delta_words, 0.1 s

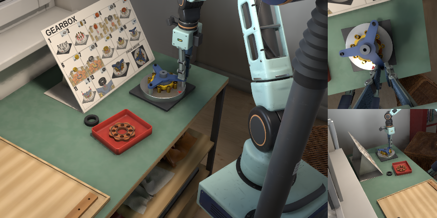R 99 813 1199, 0 100 0, 52 1 85, 15. Base. Camera 903, 2 63 77, 100 -4 0

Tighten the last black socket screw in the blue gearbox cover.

R near 1 ccw 28 B500500500
